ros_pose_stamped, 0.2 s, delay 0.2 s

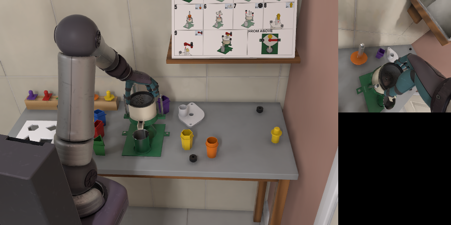R 544 6 184, 1 1 -100, 78 -63 0, 89, tips 15 -7 124, 21 98 127, 4 98 125, -13 95 121, -27 96 106. Base. Camera -479 -457 952, 75 26 -61, 29 -96 -5
pose: {position: {x: 0.5436, y: 0.0057, z: 0.1843}, orientation: {x: -0.902, y: -0.432, z: -0.004, w: 0.003}}
gripper: {position: 0.0895}
thumb: {thumb_x: 0.0151, thumb_y: -0.0065, thumb_z: 0.1236}
index: {index_x: 0.0208, index_y: 0.0976, index_z: 0.1266}
middle: {middle_x: 0.0043, middle_y: 0.0983, middle_z: 0.1251}
ring: {ring_x: -0.0129, ring_y: 0.0949, ring_z: 0.1213}
little: {little_x: -0.0274, little_y: 0.0963, little_z: 0.1064}
base: {forward: 0.0000, left: 0.0000, turn_left: 0.000}

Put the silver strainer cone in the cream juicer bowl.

pose: {position: {x: 0.5439, y: 0.0056, z: 0.1830}, orientation: {x: -0.902, y: -0.432, z: -0.005, w: 0.003}}
gripper: {position: 0.0743}
thumb: {thumb_x: 0.0153, thumb_y: 0.0125, thumb_z: 0.1255}
index: {index_x: 0.0199, index_y: 0.0924, index_z: 0.1276}
middle: {middle_x: 0.0046, middle_y: 0.0907, middle_z: 0.1251}
ring: {ring_x: -0.0128, ring_y: 0.0933, ring_z: 0.1215}
little: {little_x: -0.0273, little_y: 0.0965, little_z: 0.1063}
